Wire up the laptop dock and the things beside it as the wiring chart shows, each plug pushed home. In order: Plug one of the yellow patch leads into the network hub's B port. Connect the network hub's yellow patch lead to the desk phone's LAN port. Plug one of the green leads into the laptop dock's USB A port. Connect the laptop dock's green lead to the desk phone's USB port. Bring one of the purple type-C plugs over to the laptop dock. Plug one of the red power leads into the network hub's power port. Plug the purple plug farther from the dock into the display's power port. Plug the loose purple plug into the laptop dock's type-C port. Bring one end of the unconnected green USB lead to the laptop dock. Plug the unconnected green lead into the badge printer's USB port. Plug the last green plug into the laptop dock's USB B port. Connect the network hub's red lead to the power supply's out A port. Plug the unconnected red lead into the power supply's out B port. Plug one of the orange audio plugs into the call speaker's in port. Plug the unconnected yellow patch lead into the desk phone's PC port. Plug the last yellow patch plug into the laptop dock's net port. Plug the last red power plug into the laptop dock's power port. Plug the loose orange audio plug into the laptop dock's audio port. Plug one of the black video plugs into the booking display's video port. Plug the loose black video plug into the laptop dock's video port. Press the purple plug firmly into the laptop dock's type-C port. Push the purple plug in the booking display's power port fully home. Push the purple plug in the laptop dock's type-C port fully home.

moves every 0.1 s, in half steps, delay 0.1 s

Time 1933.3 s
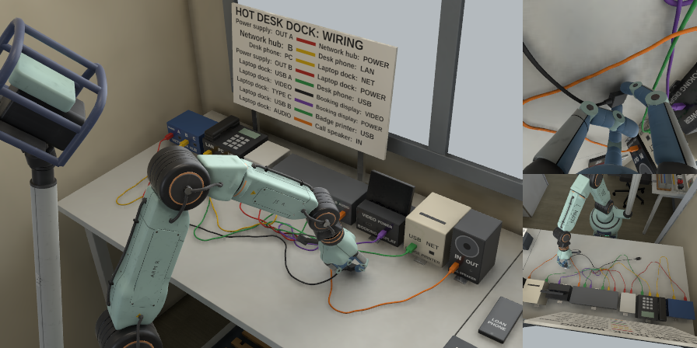C535 R534789550528594519578466553037t500529602i523514649m487521645e448684511

Ri500500497m493502500
Ri496497499m497495502
Ri494496500m499491503
Rm500491502
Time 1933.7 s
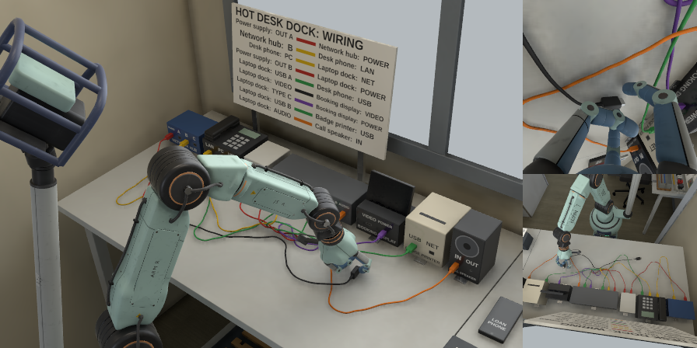C535 R534789550528594519578466553042t500529602i524514646m479521645e448684511

R500502500
Rm501497501
R500500500
hold
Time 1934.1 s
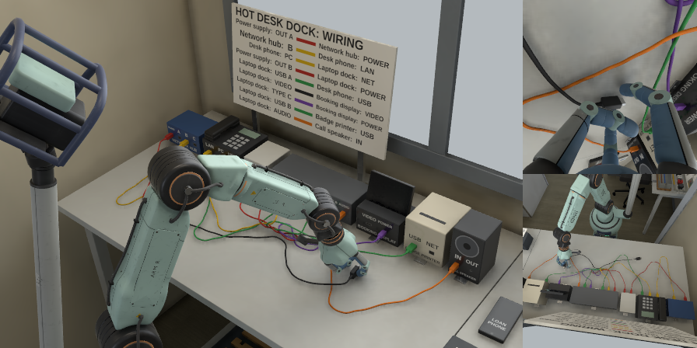C535 R534789550528594519578466553036t500528602i521513646m479514646e448684512

Ri500500501
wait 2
R502494503498498504500
R503490505493498508500
R502486508491496512500m500499500
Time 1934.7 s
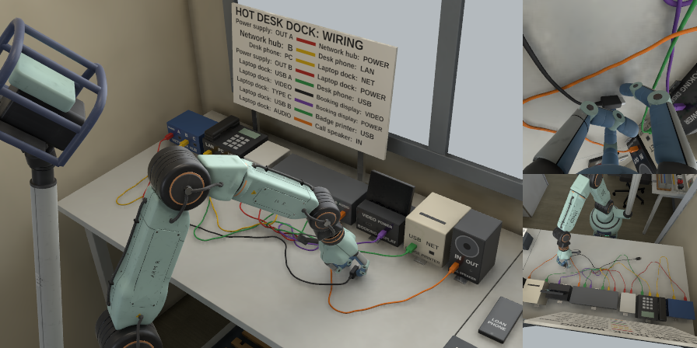C535 R534788550527594519578467553036t500529602i522513647m479514647e448685512

R502484508490496515500
R504484507490496515500
R504482507489496513500
R502486508491496512500
